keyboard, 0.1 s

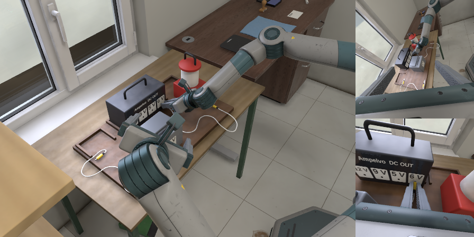R -70 921 1053, -61 59 53, 66 0 75, 11. L -50 558 538, 5 53 85, 89 36 -28, 128. Base. Camera 1741, -1 69 72, 100 2 0

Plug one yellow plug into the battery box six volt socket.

R> a2 w1 x11
